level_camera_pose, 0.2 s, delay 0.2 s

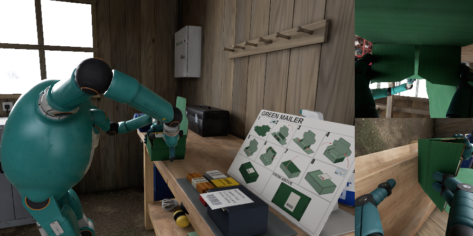R -28 287 943, -5 71 70, -16 -70 70, 72, tips 0 -45 146, 12 44 147, -12 45 147. L -97 334 1278, 17 47 -86, 98 1 20, 126, tips 0 91 134, 12 -82 141, -12 -83 140. Base. Camera 375, 0 16 99, 100 -1 0
R493572486495571570484430570072t500500500i500500500m500500500 L476583570517547414598501520126t500500500i500500500m500500500 B500500500

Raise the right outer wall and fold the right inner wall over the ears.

R490567500495571570484430569073m500501500 L476583569517547414598501520126t500493504i500505502m500505503
